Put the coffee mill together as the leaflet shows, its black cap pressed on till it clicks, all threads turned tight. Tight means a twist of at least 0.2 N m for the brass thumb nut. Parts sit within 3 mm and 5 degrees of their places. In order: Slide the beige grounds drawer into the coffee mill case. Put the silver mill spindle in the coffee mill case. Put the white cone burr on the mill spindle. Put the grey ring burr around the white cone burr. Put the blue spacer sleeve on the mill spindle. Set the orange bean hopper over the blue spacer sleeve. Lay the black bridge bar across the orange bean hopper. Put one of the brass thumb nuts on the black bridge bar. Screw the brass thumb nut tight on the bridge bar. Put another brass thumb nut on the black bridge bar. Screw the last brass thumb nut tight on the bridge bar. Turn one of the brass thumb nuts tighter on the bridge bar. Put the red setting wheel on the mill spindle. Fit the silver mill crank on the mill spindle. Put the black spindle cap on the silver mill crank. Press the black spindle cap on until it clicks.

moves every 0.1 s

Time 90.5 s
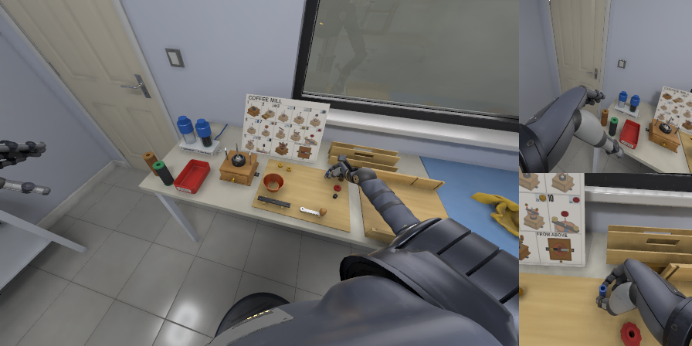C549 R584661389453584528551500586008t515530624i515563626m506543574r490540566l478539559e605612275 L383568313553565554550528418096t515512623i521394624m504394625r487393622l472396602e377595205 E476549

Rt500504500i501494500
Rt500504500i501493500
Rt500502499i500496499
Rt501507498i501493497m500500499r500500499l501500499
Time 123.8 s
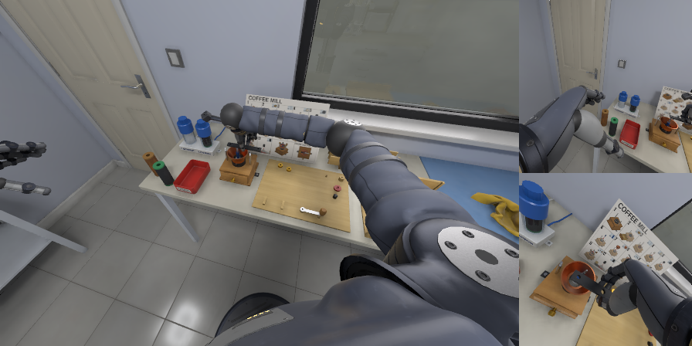C549 R483616391500600499527501596014t515531624i524560625m507561625r490542556l478542551e555569339 L383568313553565554550528418096t515512623i521394624m504394625r487393622l472396602e377595205 E476549

R471495535501499500500
R480504524
R491509511
R498509504
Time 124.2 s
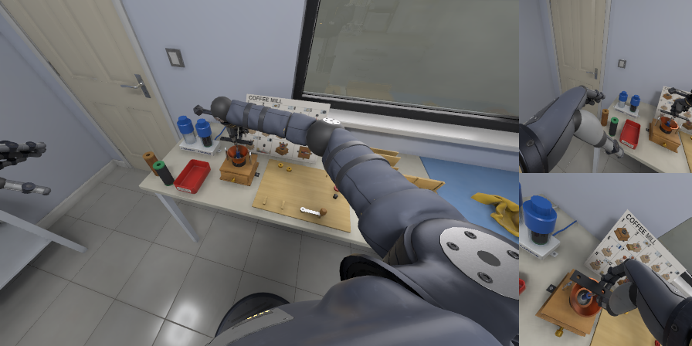C549 R476618399501600499526501597014t515531624i524560625m507561625r490542556l478542551e543568339 L383568313553565554550528418096t515512623i521394624m504394625r487393622l472396602e377595205 E476549

R500505502
R500502501t504521492m499489495r500501499
hold
hold
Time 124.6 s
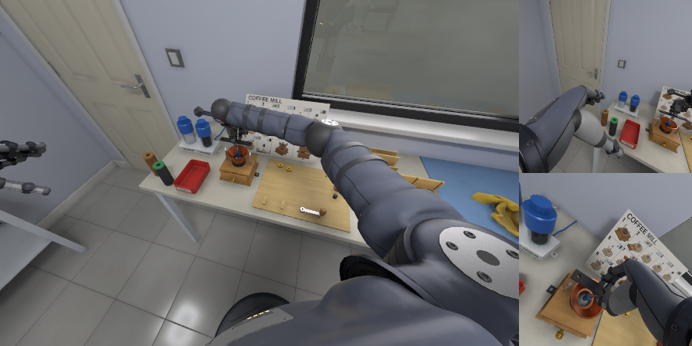C549 R476619400500600500526500597014t516531624i525561625m507561625r490543556l478542551e542569339 L383568313553565554550528418096t515512623i521394624m504394625r487393622l472396602e377595205 E476549

hold
hold
hold
R500501500500501500500
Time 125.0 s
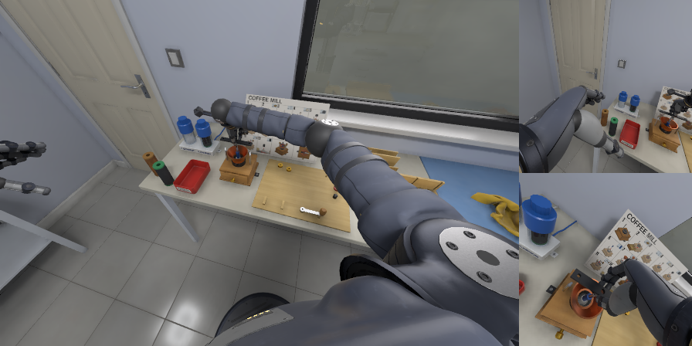C549 R476619400500600500526500596014t517531624i525561625m507561625r490543556l478542551e541569339 L383568313553565554550528418096t515512623i521394624m504394625r487393622l472396602e377595205 E476549

R499503499
R499504499
R500504500
R500504500
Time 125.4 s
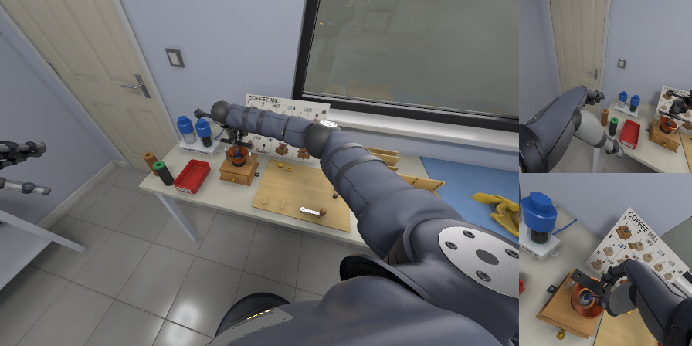C549 R475621400500600500527500596014t517531624i525561625m507561625r490543556l478542551e541570338 L383568313553565554550528418096t515512623i521394624m504394625r487393622l472396602e377595205 E476549

R500505500
R500505500
R500505500
R500504500
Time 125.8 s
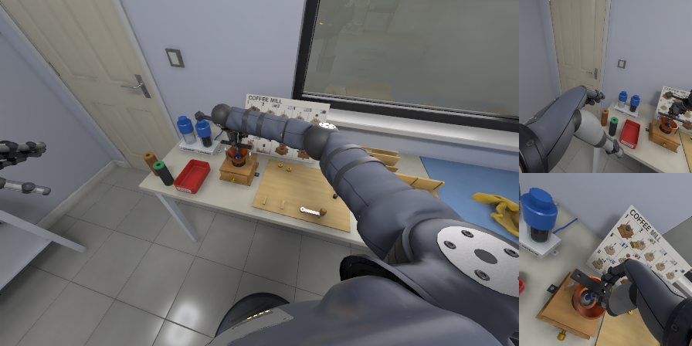C549 R475623400500600500527500596014t517531624i525561625m507561625r490543556l478542551e541571338 L383568313553565554550528418096t515512623i521394624m504394625r487393622l472396602e377595205 E476549

R500504499
R500505499
R500505500
R501504500t501521492
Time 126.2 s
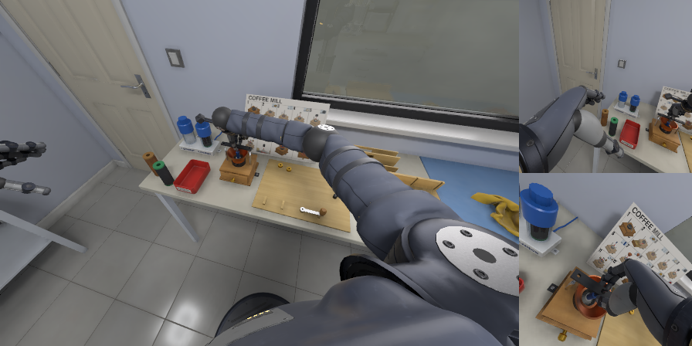C549 R475625400500600500527500596014t517531624i525561625m507561625r490543556l478542551e540572338 L383568313553565554550528418096t515512623i521394624m504394625r487393622l472396602e377595205 E476549

R500504500
R500504500
R500504499
R500505499
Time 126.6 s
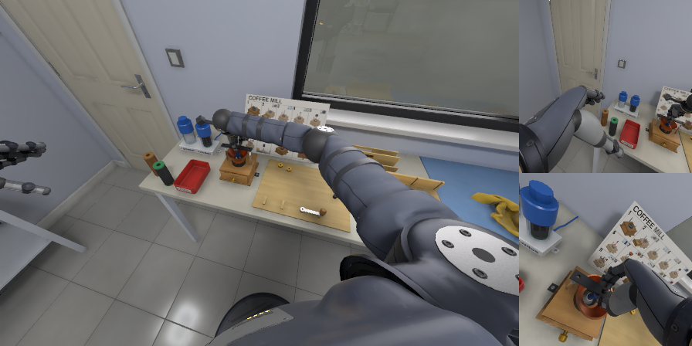C549 R475627400500600500527500596014t516531623i524561625m507561625r490543556l478542551e540573338 L383568313553565554550528418096t515512623i521394624m504394625r487393622l472396602e377595205 E476549

R500507500
R500499500500500500500
hold
hold
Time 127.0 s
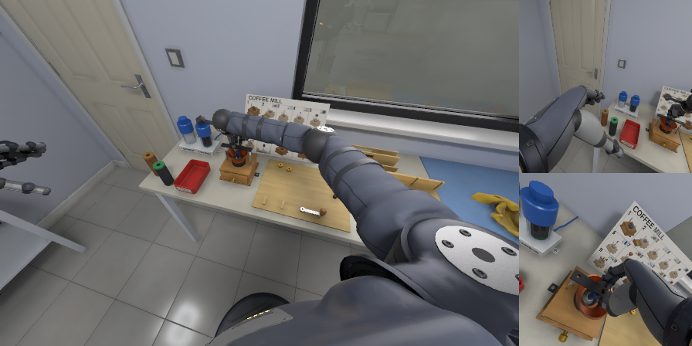C549 R475627400500600500527500596014t516531623i524560625m507560625r490543556l478542551e540573338 L383568313553565554550528418096t515512623i521394624m504394625r487393622l472396602e377595204 E476549

hold
hold
hold
R500501501500501501500
